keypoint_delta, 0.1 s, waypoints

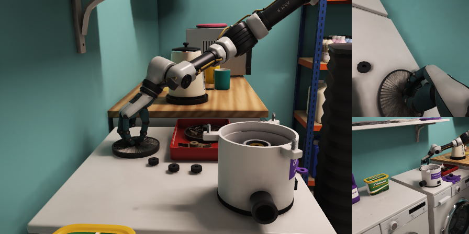R -130 320 866, 0 100 0, -88 0 -48, 16, tips 15 31 124, 23 61 125, 6 62 125, -10 40 64, -21 39 58. Base. Camera 354, -1 28 96, 100 3 0

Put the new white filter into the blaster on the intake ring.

R500499500487500492514500506t501510498i500496498m500494498r500500497l501501497 B501500500
